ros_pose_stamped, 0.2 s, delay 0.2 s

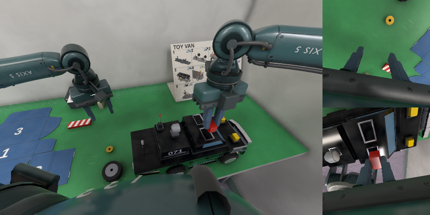R 360 -54 221, -14 -9 -99, 50 -86 1, 21. L 358 320 150, 0 0 -100, -74 68 0, 56. Base. Head 16 46. Camera 107 22 512, 67 19 -72, 27 -96 0
right_pose: {position: {x: 0.3600, y: -0.0535, z: 0.2214}, orientation: {x: 0.962, y: 0.260, z: -0.081, w: 0.026}}
right_gripper: {position: 0.0206}
left_pose: {position: {x: 0.3577, y: 0.3202, z: 0.1505}, orientation: {x: 0.403, y: -0.915, z: 0.001, w: 0.002}}
left_gripper: {position: 0.0556}
base: {forward: 0.0000, left: 0.0000, turn_left: 0.000}
head: {pan: 0.272, tilt: 0.798}

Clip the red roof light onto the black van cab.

right_pose: {position: {x: 0.3542, y: -0.0515, z: 0.2100}, orientation: {x: 0.962, y: 0.257, z: -0.084, w: 0.021}}
right_gripper: {position: 0.0004}
left_pose: {position: {x: 0.3578, y: 0.3202, z: 0.1504}, orientation: {x: 0.403, y: -0.915, z: 0.001, w: 0.002}}
base: {forward: 0.0000, left: -0.0001, turn_left: 0.000}
head: {pan: 0.270, tilt: 0.798}
